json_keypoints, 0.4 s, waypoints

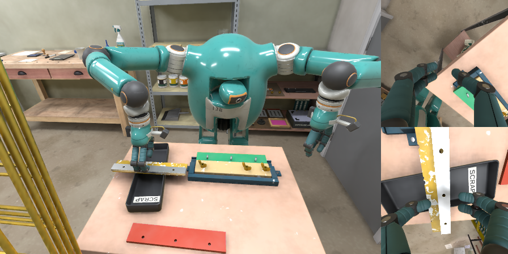R 494 -275 75, 5 0 -100, 100 -2 5, 47, tips 0 -33 131, 12 32 132, -12 32 132. L 439 246 107, 0 0 -100, 69 -73 -1, 27, tips 0 23 145, 12 -22 147, -12 -22 147. Base. Camera 980 -70 525, -84 -10 -53, -10 99 -4
{"right": {"points": [487.8, -275.5, 194.8, 460.1, -274.6, 73.3, 527.2, -276.1, 76.6], "thumb": [0.0, -32.6, 131.0], "index": [11.5, 31.8, 132.1], "middle": [-11.5, 31.7, 132.0]}, "left": {"points": [439.4, 245.8, 227.2, 455.2, 229.1, 107.0, 422.7, 263.6, 107.3], "thumb": [0.0, 22.6, 145.5], "index": [11.5, -21.8, 146.8], "middle": [-11.5, -22.0, 146.7]}, "base": [0.0, 0.0, 0.000]}

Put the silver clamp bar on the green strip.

{"right": {"points": [488.6, -275.0, 162.4, 464.5, -274.1, 41.0, 524.6, -275.5, 44.0], "thumb": [0.0, -29.3, 129.4], "index": [11.5, 26.9, 130.2], "middle": [-11.5, 26.7, 130.1]}, "left": {"points": [439.4, 246.0, 227.1, 455.4, 229.1, 106.9, 422.6, 264.0, 107.2], "thumb": [0.0, 22.7, 145.4], "index": [11.5, -22.1, 146.9], "middle": [-11.5, -22.0, 146.9]}}
